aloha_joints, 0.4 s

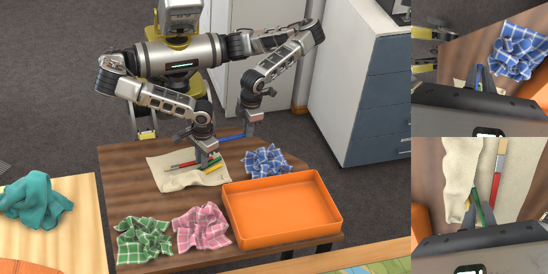R joints 118 13 -115 90 -62 73 -44, 438 -19 833, 0 0 -100, -93 -37 0, 18. L joints 129 40 -118 113 -63 79 -23, 385 155 878, 0 0 -100, 100 6 0, 13. Torso joints 234. Base. Camera 1727 -407 2164, -71 22 -67, 28 96 2
[2.257, 0.701, -2.053, 1.976, -1.098, 1.383, -0.409, 0.12, 2.051, 0.221, -2.011, 1.576, -1.081, 1.275, -0.776, 0.16, 0.234, 0.000, 0.000, 0.000]

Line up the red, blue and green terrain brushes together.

[2.257, 0.701, -2.053, 1.976, -1.098, 1.383, -0.409, 0.08, 2.032, 0.218, -2.022, 1.583, -1.100, 1.253, -0.768, 0.16, 0.234, 0.000, 0.000, 0.000]
